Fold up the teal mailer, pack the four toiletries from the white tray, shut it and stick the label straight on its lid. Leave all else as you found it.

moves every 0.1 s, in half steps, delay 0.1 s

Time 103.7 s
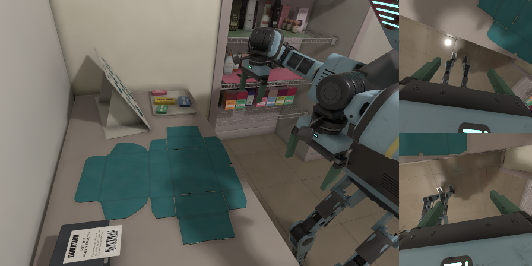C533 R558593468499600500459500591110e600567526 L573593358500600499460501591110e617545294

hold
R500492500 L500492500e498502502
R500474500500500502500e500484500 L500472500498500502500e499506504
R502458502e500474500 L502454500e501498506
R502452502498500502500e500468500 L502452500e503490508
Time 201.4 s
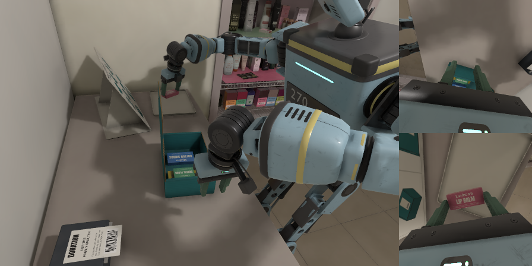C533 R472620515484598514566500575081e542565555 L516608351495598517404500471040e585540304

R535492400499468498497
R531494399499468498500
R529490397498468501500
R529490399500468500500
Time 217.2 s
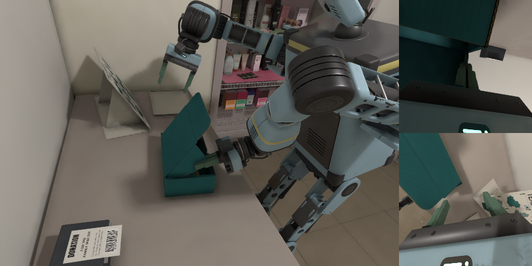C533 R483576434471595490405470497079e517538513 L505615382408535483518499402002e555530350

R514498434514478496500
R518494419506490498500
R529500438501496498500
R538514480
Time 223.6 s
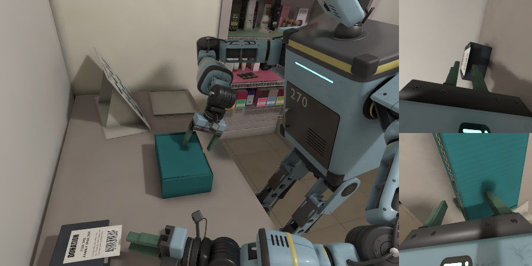C533 R507628420468594492408467478090e513561500 L468625326402505518505600501028e597602313

hold
hold
hold
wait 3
R500458500502500493500 L480502503
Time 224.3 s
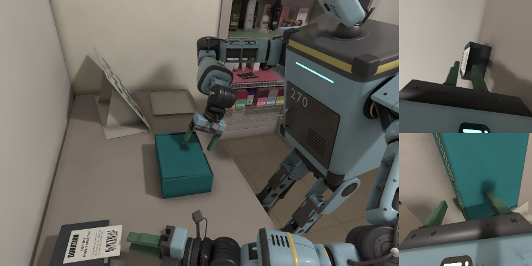C533 R507628420468594492408467478090e513561500 L469625326402505518505600501028e597601313

R495418497503500489479e497450503 L460504506
R474410488504500482500e498446492 L460500506
R455430479506498476460 L476502504500500500472
R436450467507498471460 L488500501
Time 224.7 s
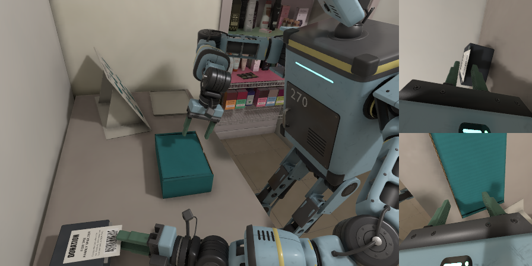C533 R502611418481598495405480476060e512552498 L461625327402505518505600501026e589599316

R428470463505498474500
R453488477502500485500 Le497492497
R484496494501500496500 Le496486493
L498498501e494482491
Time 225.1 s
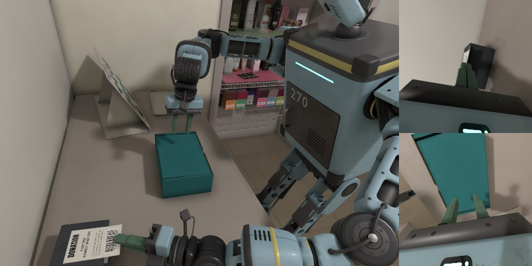C533 R493606413494600498403494475035e512551490 L461626327402505518505600501000e588597316

Le492482492
L498498501500500500500e492480492
Le492478492
Le490476492
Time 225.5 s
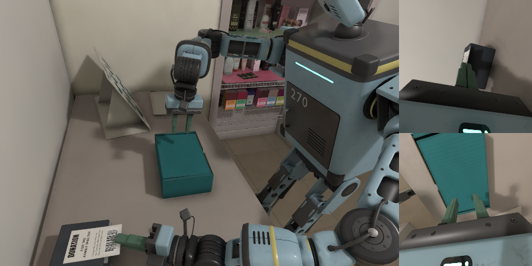C533 R493606413494600498403494475035e512551490 L461626327402505518505600501000e587594314

Le488476495
Le489476497
R491498496500500500465 L502490501e496476491
R462492483502500493500 L511458501e518476473
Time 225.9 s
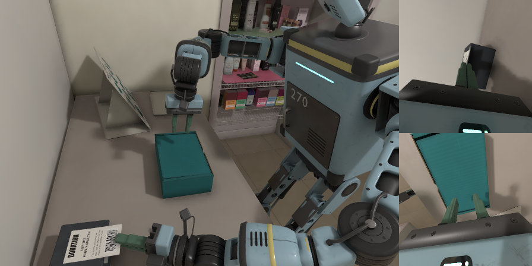C533 R492606412494600498403494475031e512551489 L461625327402505518505600501000e584588312

R438484471503500489500 L523430502e541482460
R454486475502500491500 L532432512e549496464
R485494490 L535454532e540498473
L537464544e526482474
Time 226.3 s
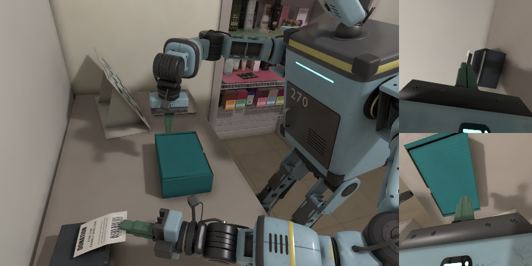C533 R483604408500600500403500475000e513551480 L466613329402505518506600501000e592586306

L541462553499498502500e518464475
R498498501 L552464565e516460475
L559472575501498502500e514468482
L561474581501498502500e508478490
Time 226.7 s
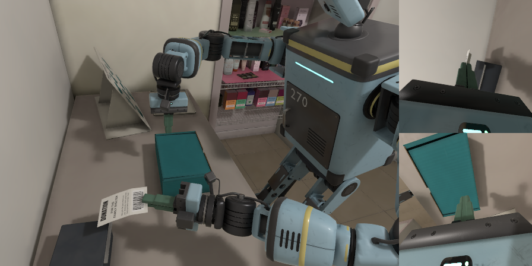C533 R483604408500600500403500475000e513551480 L477605342402504517504600501000e596580300

L555476585499498502500e497488497
L553486591e487500506
L546492595501498502500e477512516
L540494597e466520528
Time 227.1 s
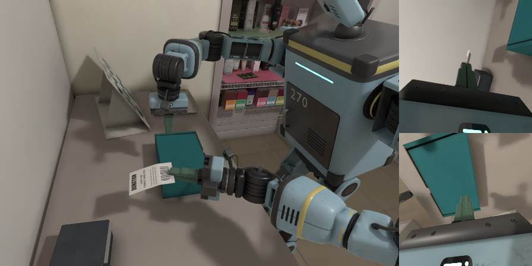C533 R483604408500600500403500475000e513551480 L489600361401503515503600500000e596577299

L535506602499498502500e458530536
L529512602e450538546
L523514602e449542557
L519522603501498502500e450548567
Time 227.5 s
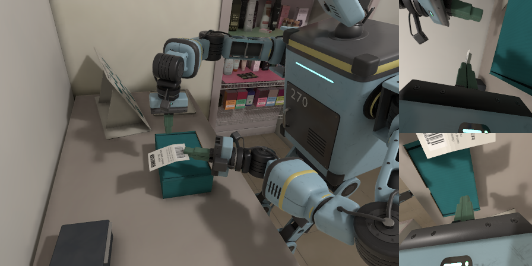C533 R483604408500600500403500475000e513551480 L497602384401502514502600500000e587583307

L515526604e450548577
L510532601e455548580
L508542593e467550579
L508562578498500501500e483550575
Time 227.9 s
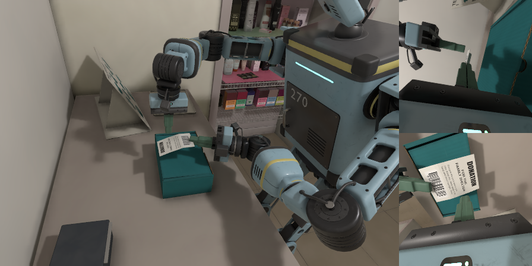C533 R483604408500600500403500475000e513551480 L500608406401501513501600500000e577593323

L506554554e493536553
L504526524e498518525
Le499504504
hold
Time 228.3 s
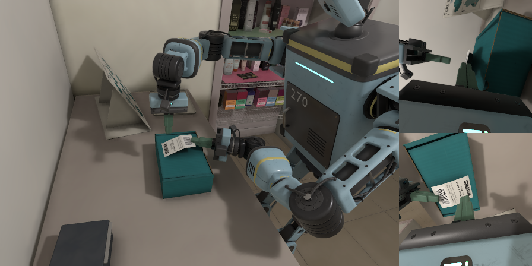C533 R483604408500600500403500475000e513551480 L501617416401500512500600500000e574601335

L499500498
hold
hold
hold
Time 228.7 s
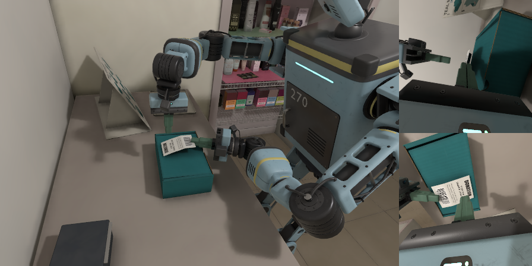C533 R483604408500600500403500475000e513551480 L501617416401501513500600499000e574601335

hold
hold
R502532501 L506510500502502493500
R504562501 L514520498504502484500
R504574501 L512522499506502478500
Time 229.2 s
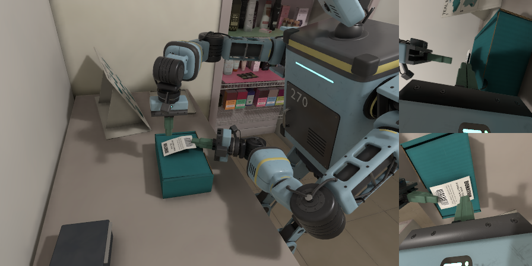C533 R483611408500600500403500475000e513555480 L503619415401506514506600501000e575602334

R502568501e501528498 L506514500506502478500
R501558502 L502508501505500486500
R500538500
R502522499
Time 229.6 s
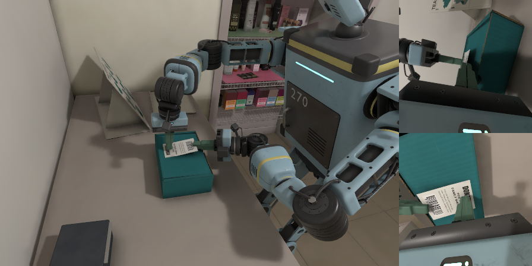C533 R484623408500600500403500475000e513560479 L504621415402516514517598504000e575601333

R500506500
hold
hold
L500498500
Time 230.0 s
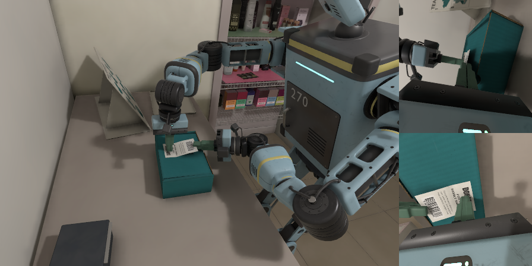C533 R484623408500600499403500475000e514560480 L504621415402516514517598504000e575601333

R500506500502498499500 L500496500500500500513
hold
hold
hold
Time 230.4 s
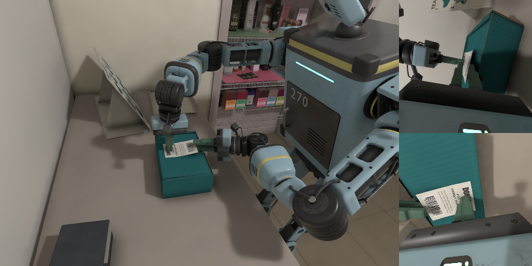C533 R484623408500600500403500474000e514560479 L504621415402516514517598504013e575601333

L504498499
L522496496
R502502499500500500528 L542492487e513500478
R511482503 L545488457e523488453
